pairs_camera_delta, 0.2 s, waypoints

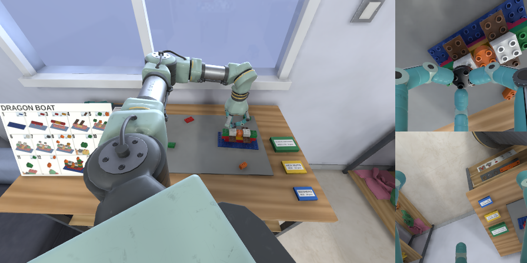R 424 165 158, 0 69 72, -51 -62 60, 142, tips 0 -82 147, 71 41 147, -71 41 147. L 160 -30 728, 0 69 72, 99 8 -8, 22, tips 0 19 133, 17 -9 132, -17 -9 132. Base. Head 59 46. Camera 612, 0 -69 -72

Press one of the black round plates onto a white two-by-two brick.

R: position x=+0 y=+0 z=+0 rotation rx=+0.1 ry=+0.0 rz=-0.1 index index_x=+0 index_y=+0 index_z=+0 | L: position x=+1 y=+9 z=-2 rotation rx=-0.3 ry=-0.1 rz=-0.4 grip=-15 thumb thumb_x=+0 thumb_y=-4 thumb_z=-3 index index_x=-6 index_y=+3 index_z=-4 middle middle_x=+6 middle_y=+3 middle_z=-4 | base forward=+0 left=+0 turn_left=+0.0 | head pan=-0.2 tilt=+0.0
